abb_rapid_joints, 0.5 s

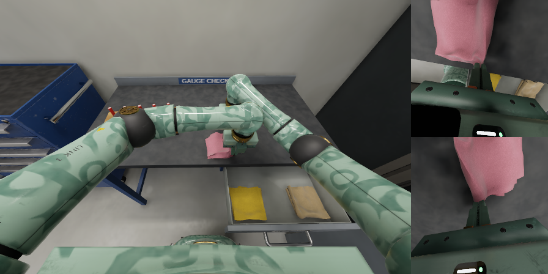R joints 64 10 -49 67 91 -129 -95, 575 -111 872, 0 0 -100, -1 100 0, 2. L joints 82 -9 -92 72 102 -103 114, 445 -117 871, 8 1 -100, -1 -100 -1, 2. Torso joints 314. Base. Head 0 52. Camera 151 0 1343, 62 0 -79, 0 -100 0
T_ROB_R: MoveAbsJ [64.2,10.0,-48.7,67.0,91.3,-129.0,-94.9], vmax, fine, tool0;
T_ROB_R: g_MoveTo 2.1;
T_ROB_L: MoveAbsJ [82.1,-9.3,-92.4,72.1,102.2,-102.7,114.5], vmax, fine, tool0;
T_ROB_L: g_MoveTo 2.2;
Set_torso [314.3];
Set_base [0.0,0.0,0.0];
Set_head [-0.1,51.9];

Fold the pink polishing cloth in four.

T_ROB_R: MoveAbsJ [60.6,13.2,-46.2,67.4,86.9,-125.5,-101.4], vmax, fine, tool0;
T_ROB_R: g_MoveTo 0.4;
T_ROB_L: MoveAbsJ [78.8,-16.5,-92.9,61.0,98.1,-99.3,109.6], vmax, fine, tool0;
T_ROB_L: g_MoveTo 1.5;
Set_torso [313.2];
